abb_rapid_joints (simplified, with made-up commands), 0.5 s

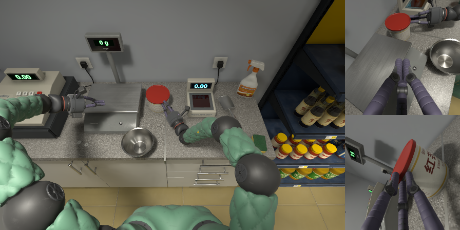R joints -1 57 45 61 150 70 21, 716 42 971, 87 48 8, 45 -74 -51, 15. L joints 34 31 8 84 49 60 71, 606 339 1111, 45 -72 -53, -74 -63 22, 2. Torso joints 320. Camera 50 2 1782, 59 0 -81, -1 -100 0
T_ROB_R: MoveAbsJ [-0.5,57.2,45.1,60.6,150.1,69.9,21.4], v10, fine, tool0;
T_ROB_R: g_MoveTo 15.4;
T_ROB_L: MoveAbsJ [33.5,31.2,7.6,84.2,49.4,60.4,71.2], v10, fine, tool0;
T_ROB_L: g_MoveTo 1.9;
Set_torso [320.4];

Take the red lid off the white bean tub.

T_ROB_R: MoveAbsJ [-0.2,58.1,45.2,59.8,149.3,72.2,21.2], v10, fine, tool0;
T_ROB_R: g_MoveTo 0.4;
T_ROB_L: g_MoveTo 0.0;
